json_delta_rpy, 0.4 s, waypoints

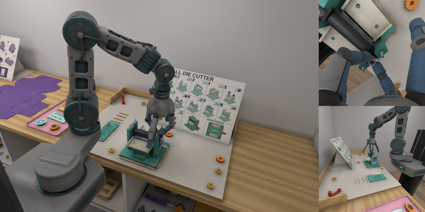R 392 -196 154, -3 0 -100, 4 -100 0, 10, tips 0 -15 157, 98 0 156, 0 14 157, -99 0 155. Base. Camera -269 -471 711, 78 33 -52, 42 -91 5

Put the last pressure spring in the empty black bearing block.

{"arm": {"position": {"x": 0.5, "y": 0.0, "z": -5.7}, "grip": 0.00, "thumb": {"thumb_x": 0.0, "thumb_y": 5.6, "thumb_z": -2.7}, "index": {"index_x": -0.1, "index_y": 0.0, "index_z": 0.1}, "middle": {"middle_x": 0.0, "middle_y": -8.4, "middle_z": -4.2}, "ring": {"ring_x": 0.3, "ring_y": 0.0, "ring_z": 0.2}}}
